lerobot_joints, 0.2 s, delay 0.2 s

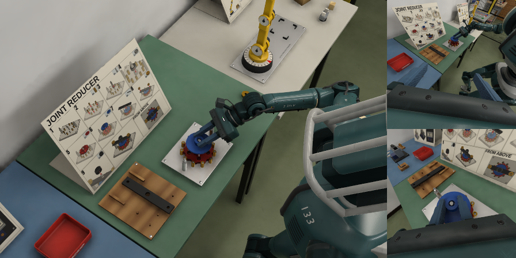R joints -21 58 7 125 -114 39 -12, 431 -281 89, 69 46 -56, 55 -84 -1, 29. L joints 23 61 12 113 -57 93 -42, 368 266 321, 13 -85 -51, -99 -13 -3, 110. Torso joints 379. Base. Camera 303 569 1363, 10 -57 -82, -97 -24 4
{"right_j1.pos": -21.1, "right_j2.pos": 57.5, "right_j3.pos": 6.8, "right_j4.pos": 125.2, "right_j5.pos": -114.2, "right_j6.pos": 38.6, "right_j7.pos": -11.8, "right_grip.pos": 26, "left_j1.pos": 23.2, "left_j2.pos": 60.6, "left_j3.pos": 12.1, "left_j4.pos": 113.5, "left_j5.pos": -56.8, "left_j6.pos": 92.9, "left_j7.pos": -41.8, "left_grip.pos": 100, "t1.pos": 379.5, "forward.pos": 0.0, "left.pos": 0.0, "turn_left.pos": 0.0}

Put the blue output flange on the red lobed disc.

{"right_j1.pos": -21.1, "right_j2.pos": 56.8, "right_j3.pos": 5.5, "right_j4.pos": 124.2, "right_j5.pos": -114.6, "right_j6.pos": 37.6, "right_j7.pos": -13.0, "right_grip.pos": 0, "left_j1.pos": 23.1, "left_j2.pos": 60.6, "left_j3.pos": 12.2, "left_j4.pos": 113.5, "left_j5.pos": -56.8, "left_j6.pos": 92.9, "left_j7.pos": -41.8, "left_grip.pos": 100, "t1.pos": 379.5, "forward.pos": -0.1, "left.pos": 0.1, "turn_left.pos": 0.0}
